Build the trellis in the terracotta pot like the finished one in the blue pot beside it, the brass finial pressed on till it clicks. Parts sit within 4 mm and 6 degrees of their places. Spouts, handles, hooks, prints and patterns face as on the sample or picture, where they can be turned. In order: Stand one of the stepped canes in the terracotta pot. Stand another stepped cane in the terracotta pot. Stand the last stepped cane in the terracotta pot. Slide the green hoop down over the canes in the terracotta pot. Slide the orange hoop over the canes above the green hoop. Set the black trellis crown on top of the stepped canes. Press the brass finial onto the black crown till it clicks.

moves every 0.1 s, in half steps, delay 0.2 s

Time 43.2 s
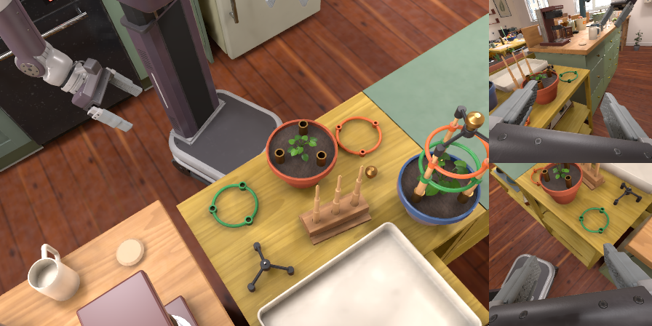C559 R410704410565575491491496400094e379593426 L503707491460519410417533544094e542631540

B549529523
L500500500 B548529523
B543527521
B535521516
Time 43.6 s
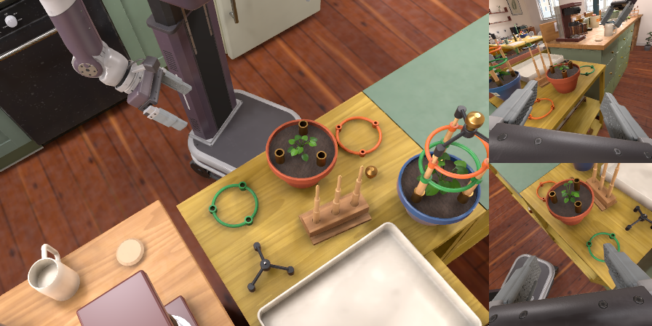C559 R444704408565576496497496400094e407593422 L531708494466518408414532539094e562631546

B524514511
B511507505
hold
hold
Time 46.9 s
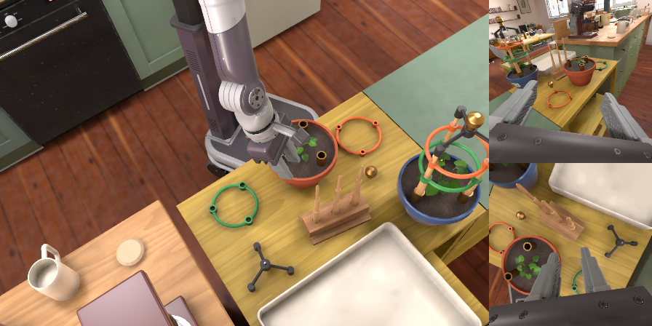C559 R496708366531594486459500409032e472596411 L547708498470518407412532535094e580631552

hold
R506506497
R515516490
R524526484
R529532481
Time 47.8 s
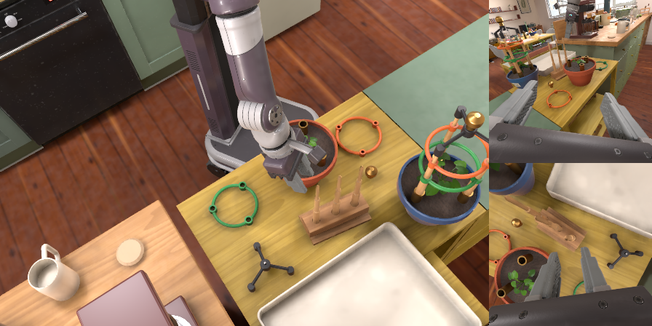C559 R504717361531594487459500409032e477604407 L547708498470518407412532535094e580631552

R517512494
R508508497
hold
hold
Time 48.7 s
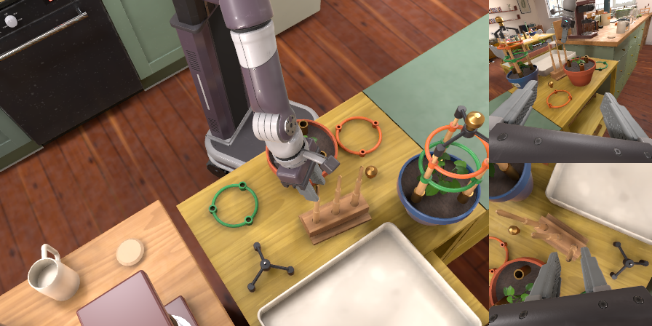C559 R509721359531594486459500409032e481611405 L547708498470518407412532535094e580631552

hold
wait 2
R497488503
R497476503
R499462504
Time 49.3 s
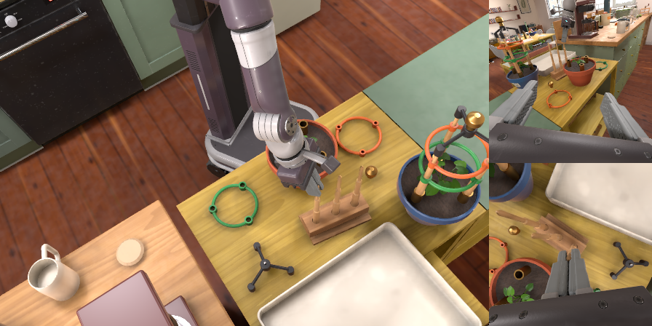C559 R509721359531594486459500409006e481611405 L547708498470518407412532535094e580631552

R499448504
R494442509500502500500
R489440514
R475440529500504500500
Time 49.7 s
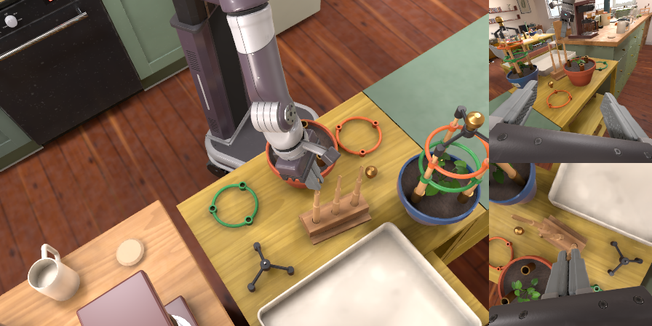C559 R509712359531594486458500409006e480605408 L547708498470518407412532535094e580631552

R462442542501506501500
R453442554501508501500
R446444564500508500500
R444448569501510499500
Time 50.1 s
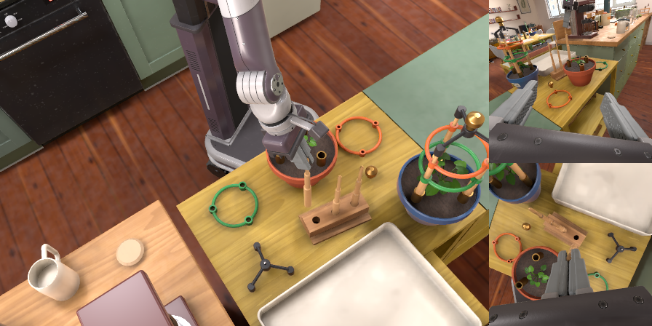C559 R503700366530594484455500411006e476592415 L547708498469518407412532535094e580631552

R450456571503510500500
R460466576501510501500
R470478577501508501500
R480488572501508501500
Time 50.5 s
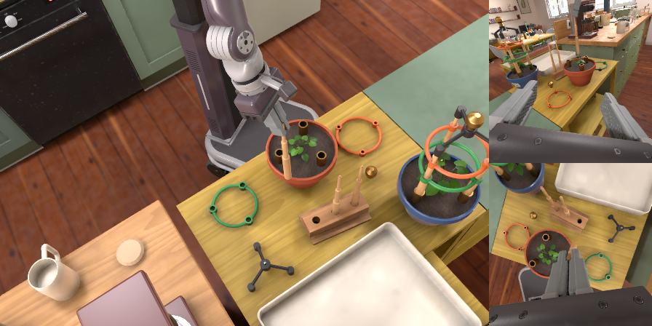C559 R492689380529594482448500414006e469579427 L547708498469518407412532535094e580631552

R487496562501508501500
R492502545
R498504528501502499500
R499504516
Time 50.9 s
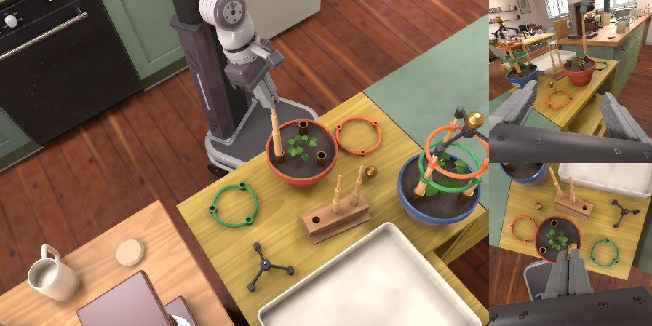C559 R489687395527594481443499418006e467572437 L547708498469518407412532535094e580631552

hold
hold
hold
R499498499
R500500494
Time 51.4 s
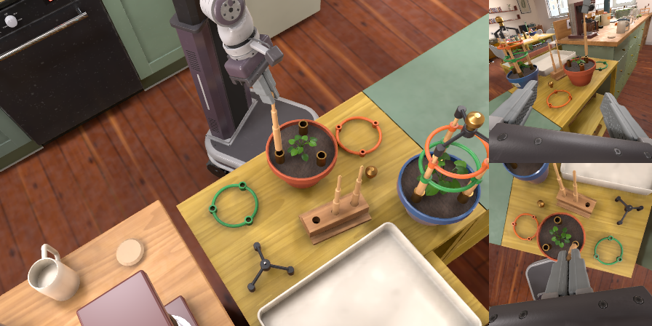C559 R489688397528594481443500418006e467571438 L547708498470518407412532535094e580631552

R500502494
R500504494
R499506499
R497508500
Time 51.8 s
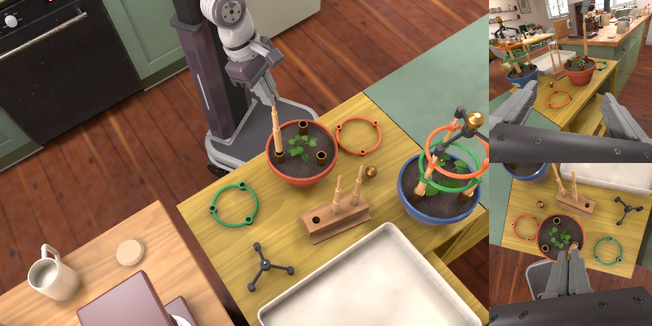C559 R489688396528594481443500418006e467572437 L547708498470518407412532535094e580631552

R499508501
R499508501
R499510501
R499510501
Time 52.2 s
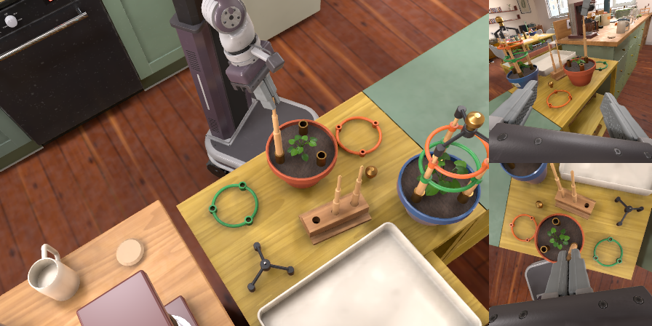C559 R489690396528594481443500418006e468573435 L547708498470518407412532535094e580631552

R499508501
R499508501
R499510501
R499510501
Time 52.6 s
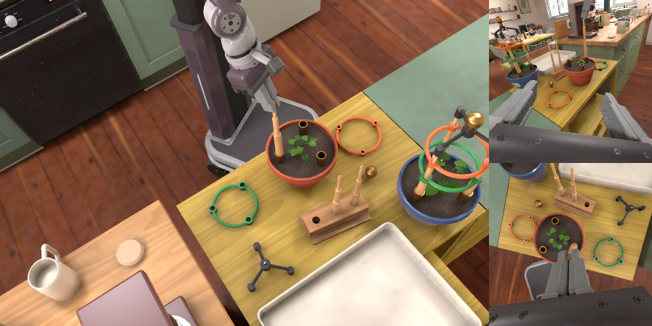C559 R489693396528594481443500418006e468575434 L547708498470518407412532535094e580631552

R499508501
R499508501
R497510503
R497510503
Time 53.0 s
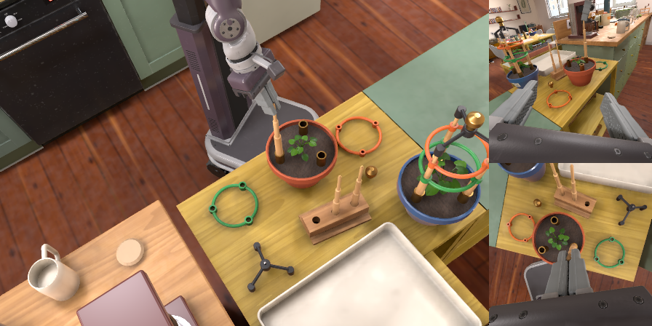C559 R489695396528594481443501418006e468577432 L547708498470518407412532535094e580631552

R499508501
R499508501
R499510501
R499510501
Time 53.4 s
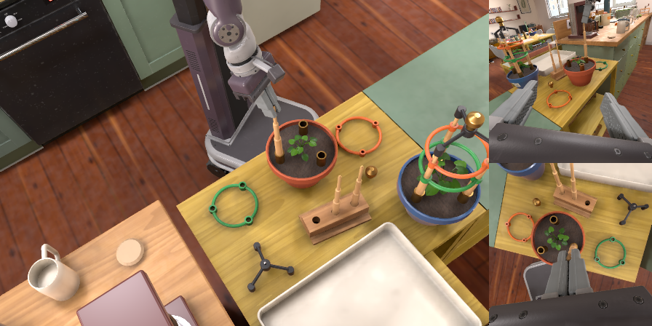C559 R489698396528594481443501418006e469579431 L547708498470518407412532535094e580631552

R499506501
R499500501497500500500
hold
hold
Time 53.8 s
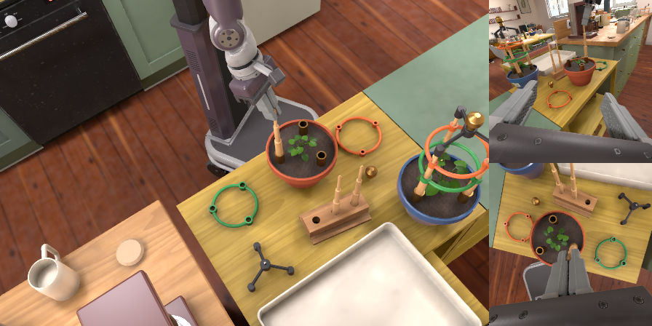C559 R489700396528594482443501418006e469581430 L547708498470518407412532535094e580631552

hold
hold
hold
hold
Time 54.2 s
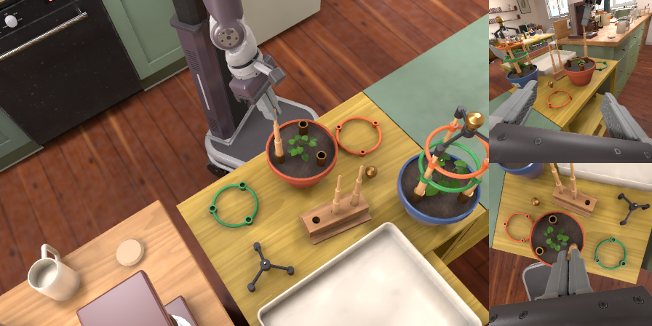C559 R489700396528594481443500418006e469581431 L547708498470518407412532535094e580631552

R499498501
hold
R499498501500500500521
hold
hold
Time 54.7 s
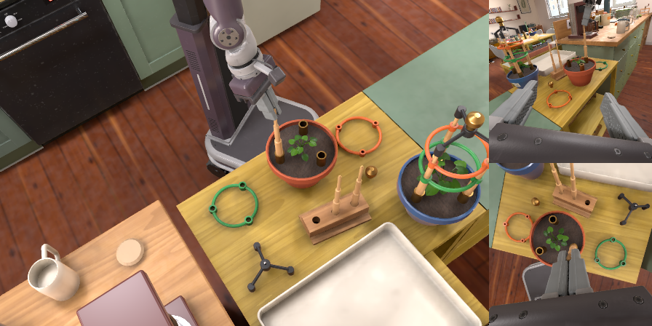C559 R489700396528594481443500418011e469581431 L547708498470518407412532535094e580631552

hold
hold
hold
hold
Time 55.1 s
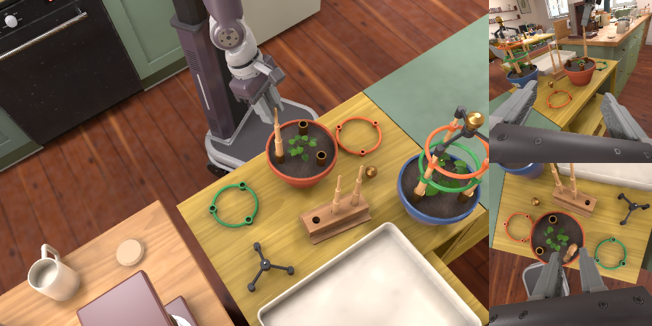C559 R489700396528594481443500418027e469581431 L547708498470518407412532535094e580631552

hold
hold
hold
hold
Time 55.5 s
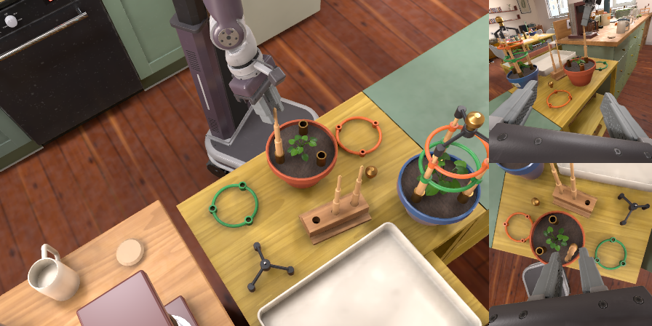C559 R489700396528594481443500418027e469581431 L547708498470518407412532535094e580631552

hold
R494490503
R493480504
R494464503
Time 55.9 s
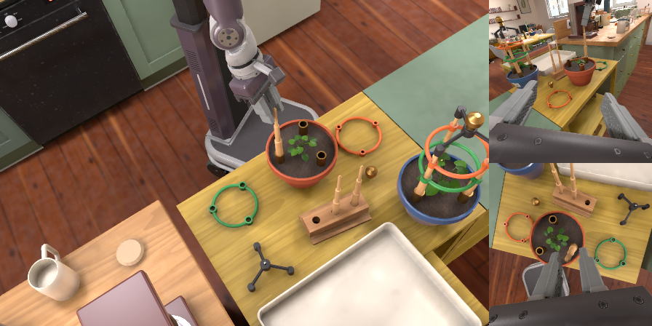C559 R489700396528594481443500418027e469581431 L547708498470518407412532535094e580631552

R496454499500500500505
R508454486
R524462473
R539478460501500501500
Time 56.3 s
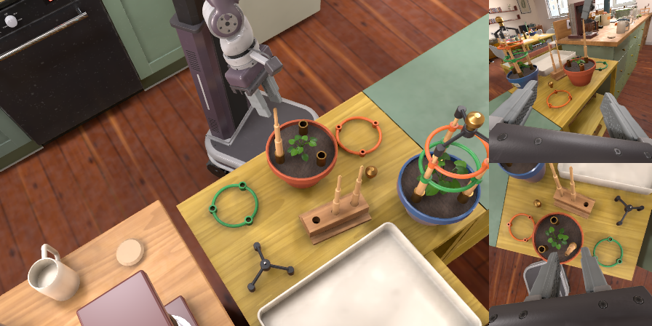C559 R488692395528594480443500418032e468575434 L547708498470518407412532535094e580631552

R545496451
R546516450
R543532453
R539550457500502497500
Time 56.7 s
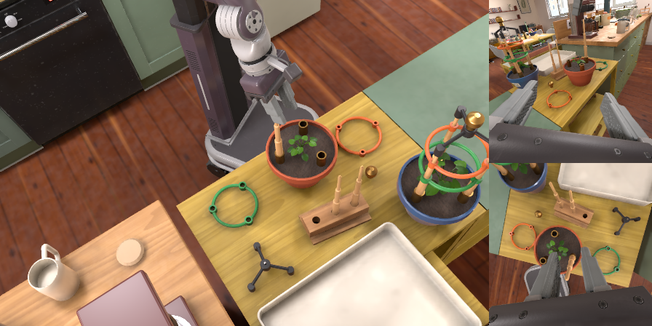C559 R497689385527594481443500418032e472575432 L547708498470518407412532535094e580631552

R536564460
R531564466
R524554476
R515536484
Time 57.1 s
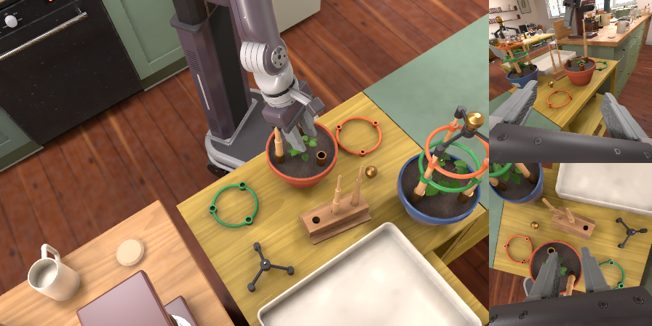C559 R506701376527594482442501418032e478586421 L547708498470518407412532535094e580631552

R508520491
R503508497
hold
R499498501
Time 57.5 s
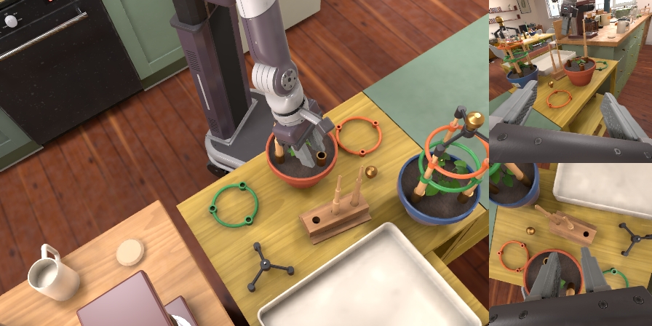C559 R509709372528594481442501418032e482594416 L547708498470518407412532535094e580631552

hold
R500500500
R507506496
R514514491
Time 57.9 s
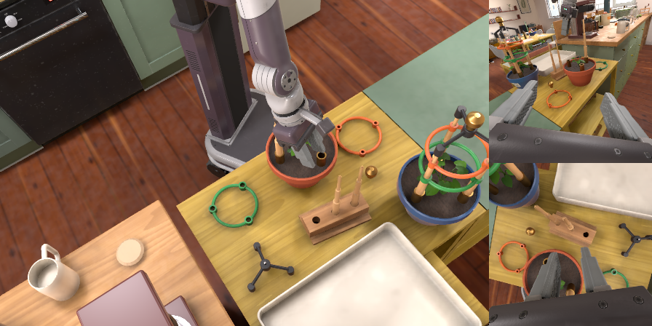C559 R509709372528594481442500418032e482594415 L547708498470518407412532535094e580631552

R524524484
R531530480499500501500
R531530480
R529526481
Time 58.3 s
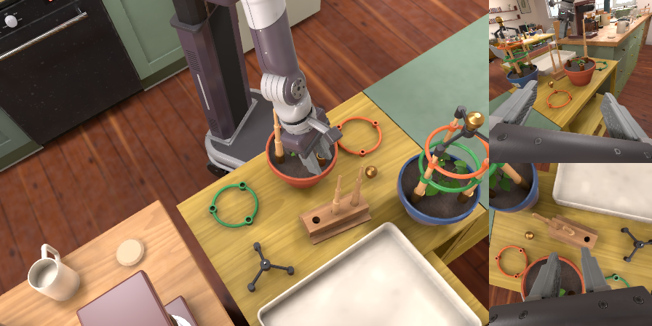C559 R513713369528594481442500418032e484598413 L547708498470518407412532535094e580631552

R524522484
R520518486
R514514491
R508508497
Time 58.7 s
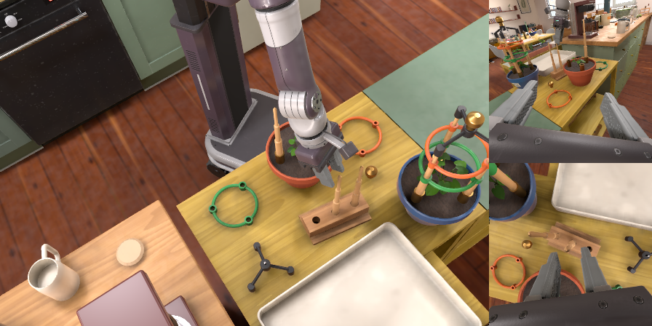C559 R519720365527594481442500418032e489606411 L547708498470518407412532535094e580631552

R504500499
hold
hold
R497498503500500500468
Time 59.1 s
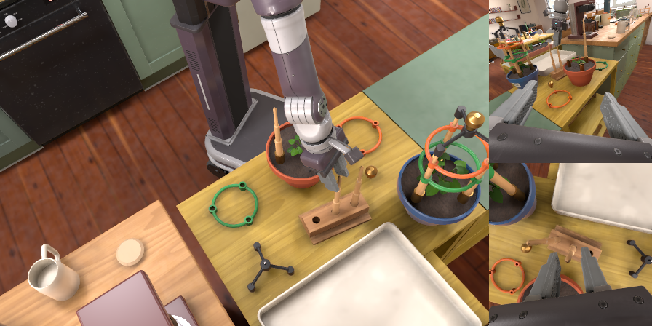C559 R521721363527594480442500418032e490609410 L547708498470518407412532535094e580631552

hold
hold
hold
hold
hold
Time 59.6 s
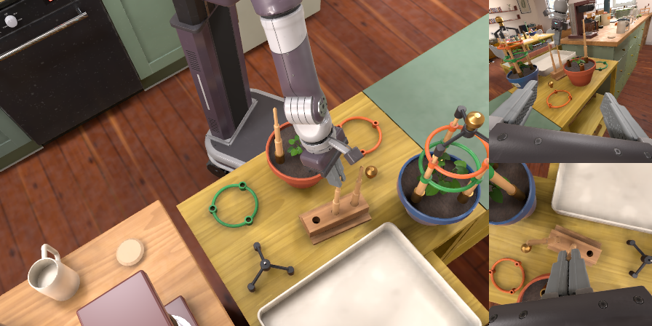C559 R521721363527594480442500418006e490609410 L547708498470518407412532535094e580631552

R499488501
R499474501
R499456504
R500442506
R503438517
R510442532
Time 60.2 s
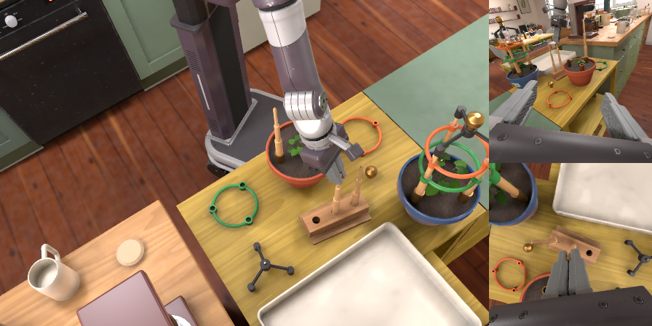C559 R521716363527594480442500418006e490605411 L547708498470518407412532535094e580631552

R522448555500498500500
R532454576500496500500
R537456591503496500500
R538458598503494500500
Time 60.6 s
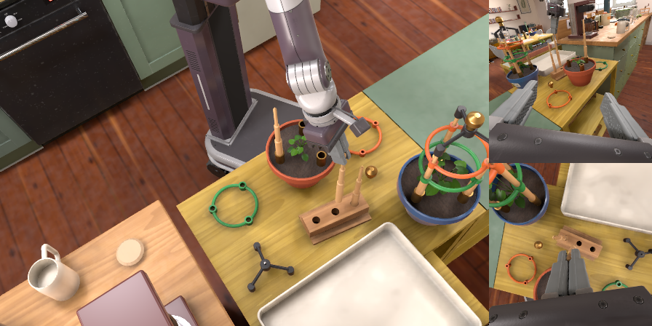C559 R524704370527594480443499418006e490594419 L547708498470518407412532535094e580631552

R540458600
R538458598500496500500
R534462594503494500500
R525464589503494500500
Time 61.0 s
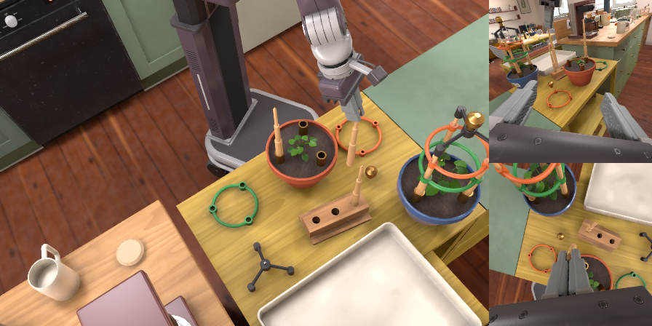C559 R533695390528594481445499416006e494583432 L547708498469518407412532535094e580631552

R504470576500494500500
R483478564500494500500
R455486546501496499500
R431494531501496499500
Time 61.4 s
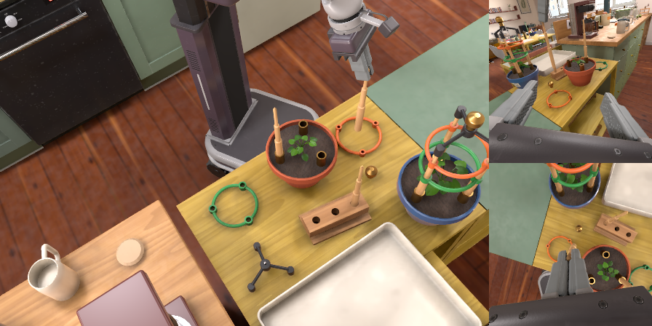C559 R538687408529594482449499414006e494575445 L547708498469518407412532535094e580631552

R408502517501494499500
R394510509
R398514504501496501500
R412512504500496503500
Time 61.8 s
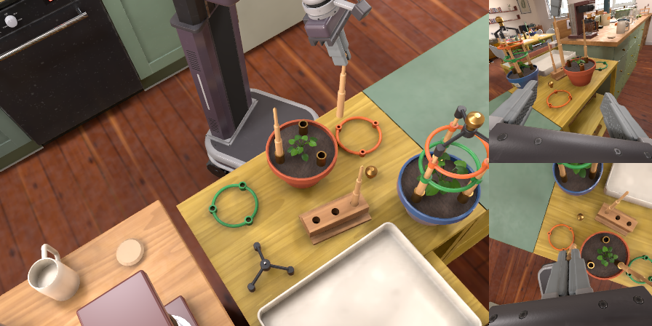C559 R525685416530594483452500412006e484571451 L547708498469518407412532535094e580631552

R436508502
R459506502
hold
R493500502
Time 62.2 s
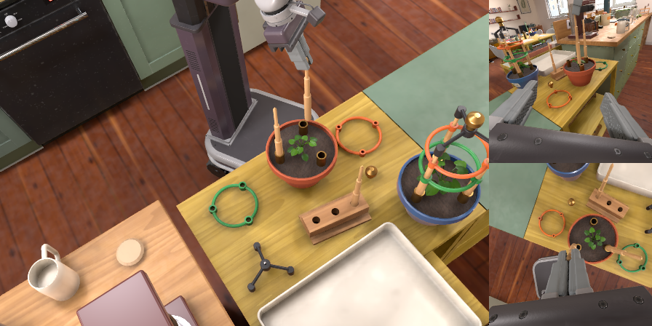C559 R507687417530594484454500411006e473572454 L547708498469518407412532535094e580631552

hold
hold
hold
hold
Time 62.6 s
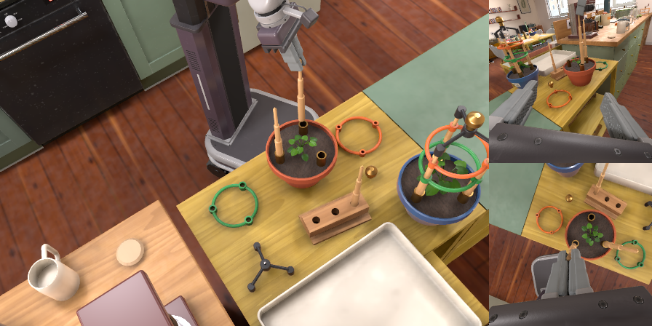C559 R504688417530594485454500411006e472572455 L547708498470518407412532535094e580631552

R497498497
hold
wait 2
R499498499
R500500494
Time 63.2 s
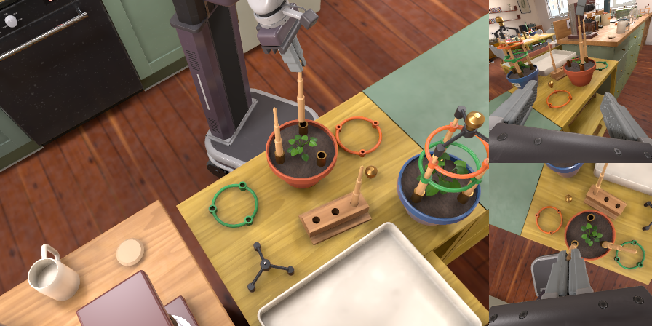C559 R504688417530594485454500411006e472572454 L547708498470518407412532535094e580631552

R500502494
R501504496
R500506497
R500508500
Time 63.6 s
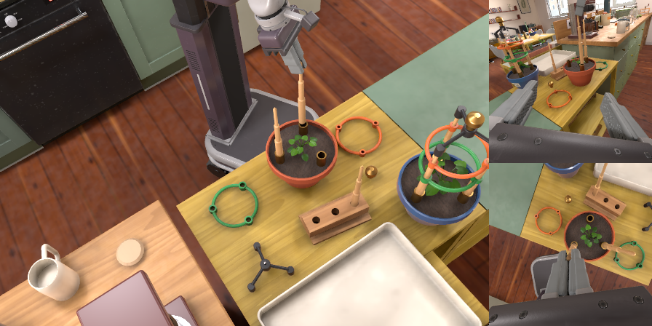C559 R505688416530594485454500411006e472573453 L547708498470518407412532535094e580631552

R499508501
R499508501
R497510500
R496510501
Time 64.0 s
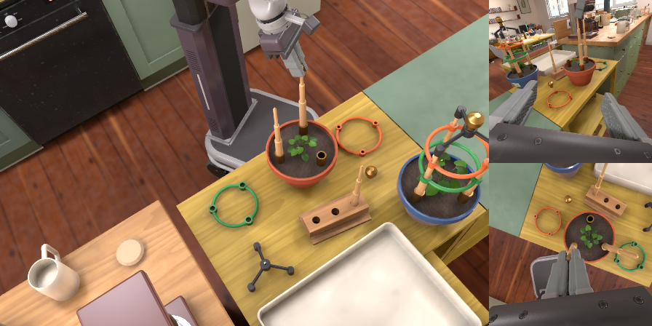C559 R505690415530594485454500411006e473575452 L547708498470518407412532535094e580631552

R497510500
R499510501
R499510501
R496508501
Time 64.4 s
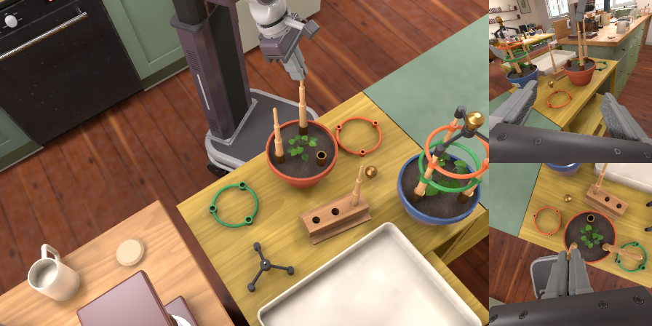C559 R505693415530594485454500411006e473577452 L547708498470518407412532535094e580631552

R497508500
R499510501
R499510501
R497508500
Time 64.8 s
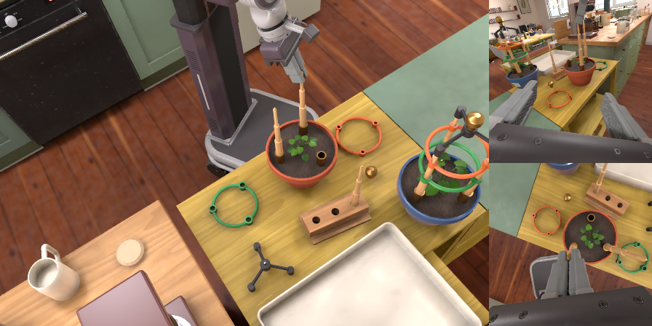C559 R505696415530594485454500411006e474579451 L547708498470518407412532535094e580631552

R496508501
R496510501
R499510501
R499508501
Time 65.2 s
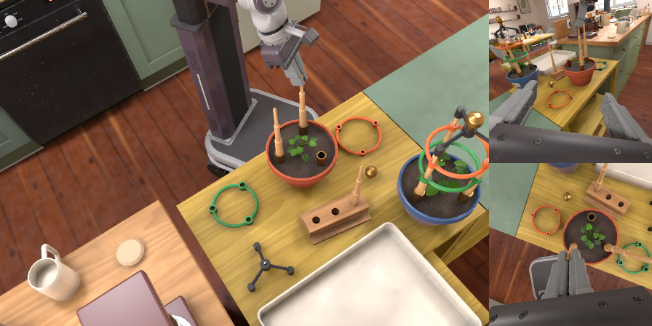C559 R505698415530594485454500411006e474581451 L547708498470518407412532535094e580631552

R499506501
R497502500
hold
hold
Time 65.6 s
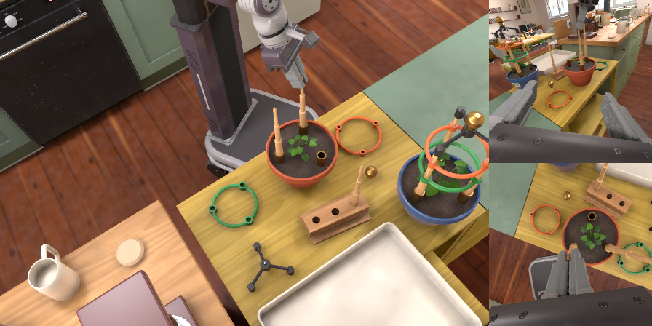C559 R505700415530594485454500411006e474583451 L547708498470518407412532535094e580631552

hold
R497498500499500499521
hold
hold
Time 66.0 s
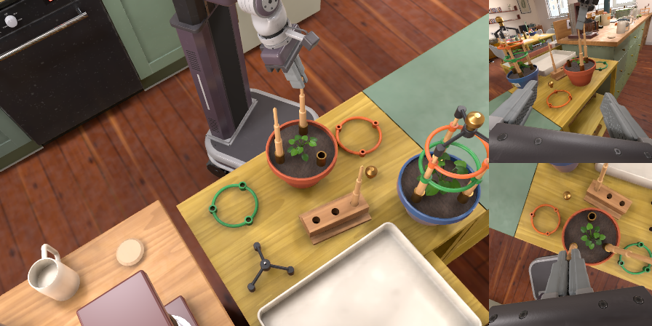C559 R505700415530594485454500411007e474583450 L547708498470518407412532535094e580631552

hold
hold
hold
R496490504
R492478506
